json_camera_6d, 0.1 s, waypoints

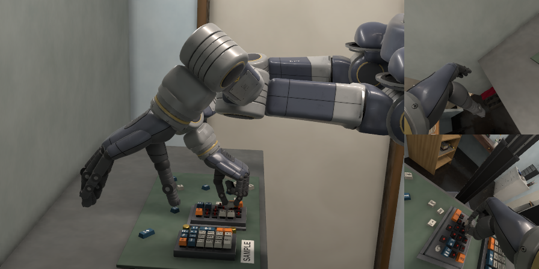R 71 160 1315, -2 95 30, 100 4 -8, 5, tips 15 31 124, 16 59 126, 7 44 72, -10 40 64, -21 39 58. L -99 89 785, -2 95 30, 99 5 -11, 96, tips 15 12 123, 21 -106 124, 4 -106 125, -13 -107 122, -28 -104 102. Base. Camera 607, 2 -95 -30
{"right": {"position": [0.071, 0.160, 1.315], "rotation": [0.087, -0.300, 0.950, 0.996, 0.042, -0.078], "gripper": 0.005, "thumb": [0.015, 0.031, 0.124], "index": [0.016, 0.059, 0.126], "middle": [0.007, 0.044, 0.072], "ring": [-0.010, 0.040, 0.064], "little": [-0.021, 0.039, 0.058]}, "left": {"position": [-0.099, 0.089, 0.785], "rotation": [0.120, -0.294, 0.948, 0.993, 0.051, -0.110], "gripper": 0.096, "thumb": [0.015, 0.012, 0.123], "index": [0.021, -0.106, 0.124], "middle": [0.004, -0.106, 0.125], "ring": [-0.013, -0.107, 0.122], "little": [-0.028, -0.104, 0.102]}, "base": [0.000, 0.000, 0.000]}

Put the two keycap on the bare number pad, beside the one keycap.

{"right": {"position": [0.073, 0.165, 1.317], "rotation": [0.102, -0.299, 0.949, 0.995, 0.048, -0.092], "gripper": 0.002, "thumb": [0.015, 0.034, 0.124], "index": [0.015, 0.056, 0.125], "middle": [0.007, 0.044, 0.073], "ring": [-0.010, 0.040, 0.065], "little": [-0.021, 0.039, 0.058]}, "left": {"position": [-0.099, 0.088, 0.786], "rotation": [0.120, -0.293, 0.948, 0.993, 0.052, -0.109], "gripper": 0.096, "thumb": [0.015, 0.012, 0.123], "index": [0.021, -0.106, 0.124], "middle": [0.004, -0.106, 0.125], "ring": [-0.013, -0.107, 0.122], "little": [-0.028, -0.104, 0.102]}, "base": [0.000, 0.000, 0.000]}
